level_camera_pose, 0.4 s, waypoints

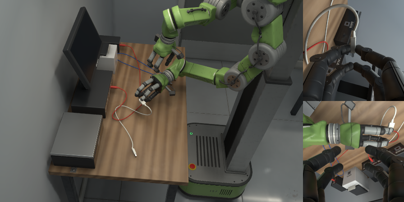R 81 846 1010, -13 98 16, -66 3 -75, 42, tips 19 -29 147, 18 29 147, -18 29 147, -18 -29 147. L 6 976 939, -73 14 -67, 3 -97 -23, 3, tips 18 8 146, 18 -11 147, -18 -5 145, -18 5 145. Base. Camera 1086, 4 73 68, 100 -6 0
R520712503487598516434503425042t500500500i500500500m500500500r500500500 L501744485427514433503403477003t500500500i500500500m500500500r500500500 B500500500

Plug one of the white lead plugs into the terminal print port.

R520720481484597518426500433042 L509742495426505433497400496000t500486494i500521490m500516491r500484491
